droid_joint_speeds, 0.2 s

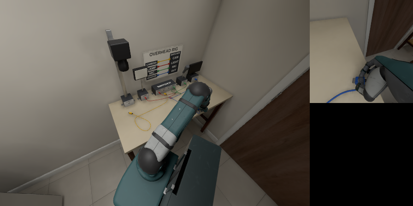R joints 102 54 86 12 75, -42 -656 872, 52 -34 -78, -85 -29 -44, 0, tips 18 40 105, 20 53 107, 7 44 62. Torso joints 677. Base. Head -59 47. Camera -19 104 1629, 36 -59 -73, -86 -52 0

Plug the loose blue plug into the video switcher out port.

[0.01, 0.01, 0.00, -0.05, -0.09, 1.00, 0.000, 0.009, -0.007, 0.000, -0.011, -0.008, 0.000, -0.002, 0.018, 0.000, 0.000, 0.000, 0.00, 0.00, 0.00]
